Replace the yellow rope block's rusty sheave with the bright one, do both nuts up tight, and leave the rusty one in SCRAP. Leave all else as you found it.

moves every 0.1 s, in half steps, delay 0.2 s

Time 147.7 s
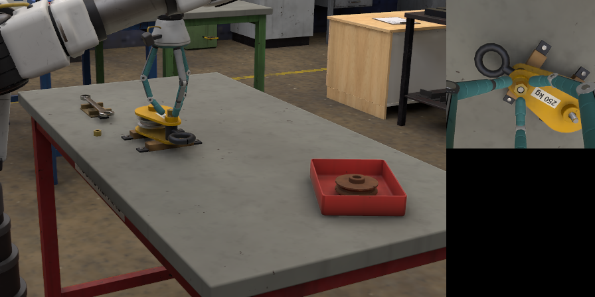C518 R473603643500600500451500587028t500479699i517510700m482510699e498521558

R496498501500362500500
R496498501499360498500t500500501
R497498503500360500500
R498498501500358500500e506522500
R498500501500358500500
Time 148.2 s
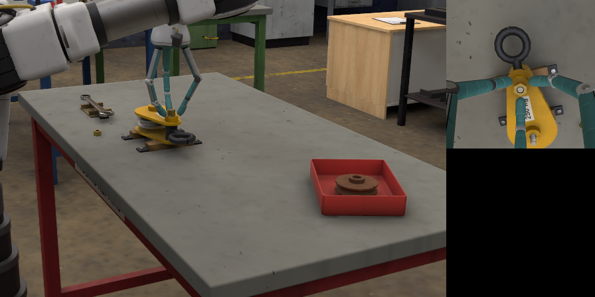C518 R473603643500600500402500518028t500479699i517510700m482511699e500526558

R497498500500358500500
R496498501500358500500
R497498503500358500500
R498498501502358499500
R498498501502360499500
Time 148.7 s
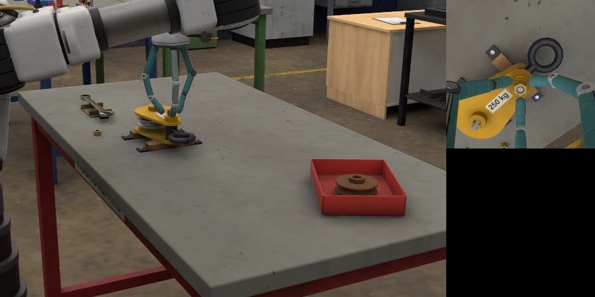C518 R473603643500600500436500423028t500479700i518510700m482511699e501531559

R497500500500360500500
R497498500500358500500
R497500503500358500500e501512502
R497498503500358500500
R496498501500358500500
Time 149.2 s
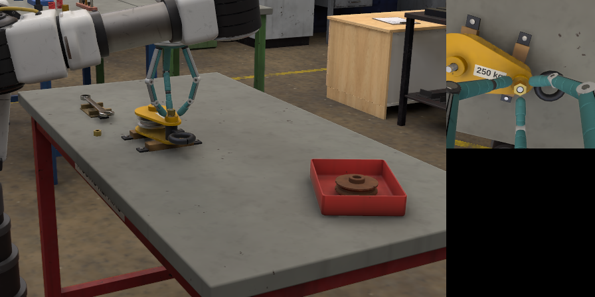C518 R473603643500600500534500406028t500479700i518510700m482511699e502536559

R497498500500358500500
R498498501500360500500
R498498501500360500500
R497498503500358500500
R497498500500358500500
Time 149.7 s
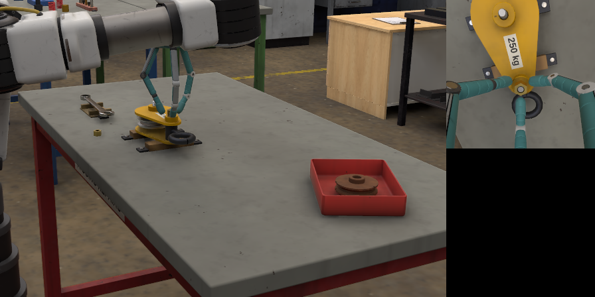C518 R473603643500600500598500483028t500479700i518510700m482511699e502538560

R497500500500358500500t500506500i496497500m503498501
R498498501500358500500i495497500
R497498503500374500500t500506500m504498500
R497498503500412500500t500506500i495497500m505497500
R497500500500470500500t500506500i495497500m505497500
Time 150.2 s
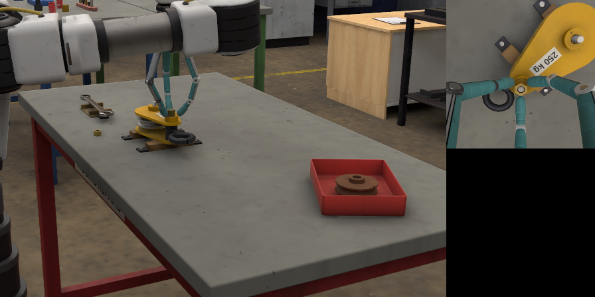C518 R473603643500600500564500577021t500484700i514508700m484509700e502542560

R498498501499542498500t500501500i495497500m505497500
R498500501499598498500t500505498i496498498m504498498
R498500501499628498500t500512495i486493494m512492494e500486494
R498500501500638500500t500520493i477489490m519487491
R498498501502640499500t500522491i474486488m523485489
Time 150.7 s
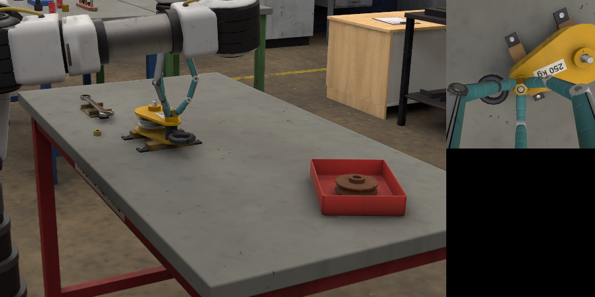C518 R473603643500600500555500584014t500487700i512506701m489507700e502542561

R498498501502642499500i474486488
R498498501500642500500
R498498501500642500500m523485489
R498498501500642500500
R500498500499642498500
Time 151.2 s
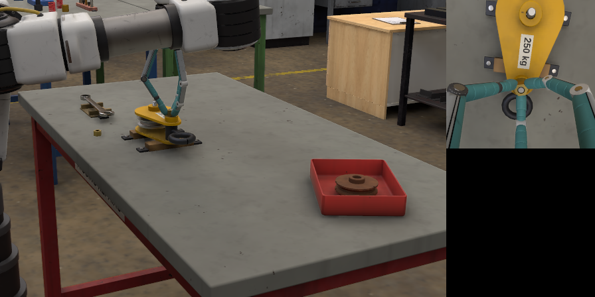C518 R472603643500600500600500496011t500489699i511506700m490507699e502539560

R500498500499642498500
R500498500500642500500e497480497
R497498500500642500500
R499498498500642500500
R497498500500642500500
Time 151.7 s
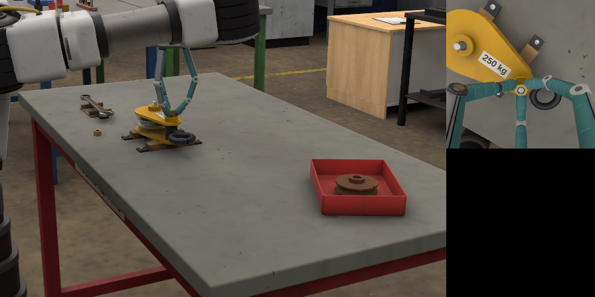C518 R473603643500600500546500411011t500489699i511506700m489507699e502536560

R497498500499640498500t500520492m522484489
R497498500499640498500
R497498500500642500500
R497498500500642500500t500518493i476488489m521485490
R497498500500642500500t500519493i475487488
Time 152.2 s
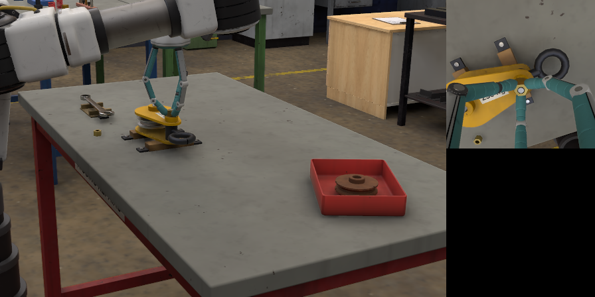C518 R473603643500600500447500415011t500489699i511506700m489507699e501532559

R496498501500642500500t500520493i474486488m523484489e493472501
R496498501500642500500i475485488
R496498501500642500500
R496498501500640500500t500512496i485491494m515491494
R497498503500640500500t500502499i497499499m503499499
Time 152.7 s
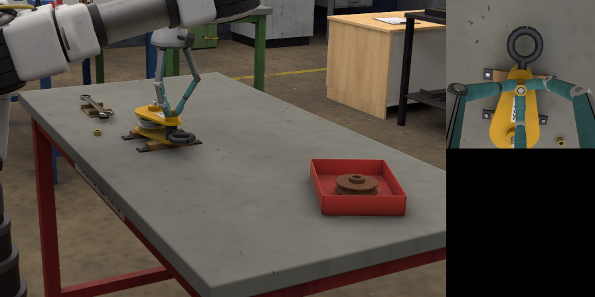C518 R473603643500600500400500505011t500489699i510507699m489506699e500527558

R497498503500624500500t500499500i500501500m499500500
R497498503500582500500t500499500i501501500m499501500
Rt500499500i501501500m498501500
R498498501t500498500i502502500m498501500
Rt500493500i506504500m495503500
